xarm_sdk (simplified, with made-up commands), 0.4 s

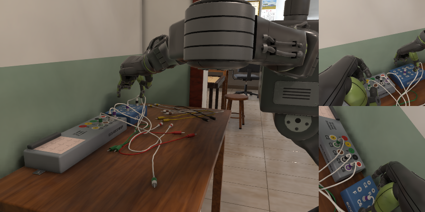R 587 -84 126, 10 -2 -99, 85 51 8, 52, tips 16 0 123, 15 90 126, 6 43 75, -10 40 66, -21 39 60. L 467 119 208, 27 -58 -77, -92 7 -38, 13, tips 17 -27 106, 17 -67 108, 6 -44 74, -10 -40 66, -21 -39 60. Base. Camera 133 888 333, 31 -92 -23, -95 -32 1
right.set_servo_cartesian([587.1, -83.5, 125.8, 175.4, 4.1, 120.7])
right.set_gripper_position(459)
right.move_thumb(15.8, -0.1, 123.2)
right.move_index(14.5, 90.2, 125.8)
right.move_middle(6.5, 43.3, 74.6)
right.move_ring(-9.8, 40.0, 66.1)
right.move_little(-21.0, 38.7, 59.9)
left.set_servo_cartesian([467.1, 119.3, 208.1, -153.7, -31.2, -108.5])
left.set_gripper_position(116)
left.move_thumb(17.3, -27.3, 106.4)
left.move_index(17.2, -66.9, 108.0)
left.move_middle(6.3, -43.9, 73.7)
left.move_ring(-9.7, -40.4, 66.3)
left.move_little(-21.4, -39.1, 59.7)
base.move(0.0, 0.0, 0.0)

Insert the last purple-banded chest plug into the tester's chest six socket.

right.set_servo_cartesian([541.9, -69.2, 144.6, 176.3, 2.9, 111.8])
right.set_gripper_position(413)
right.move_thumb(15.5, 5.1, 123.2)
right.move_index(14.5, 89.2, 123.8)
right.move_middle(6.5, 43.2, 74.5)
right.move_ring(-9.8, 40.0, 66.0)
right.move_little(-20.7, 38.7, 59.9)
left.set_servo_cartesian([467.1, 119.4, 207.9, -153.8, -31.2, -108.4])
left.set_gripper_position(117)
left.move_thumb(17.6, -27.1, 106.7)
left.move_index(17.1, -66.7, 108.0)
left.move_middle(6.3, -44.1, 73.4)
left.move_ring(-9.7, -40.6, 66.3)
left.move_little(-21.0, -39.2, 59.1)
base.move(0.1, 0.1, 0.0)
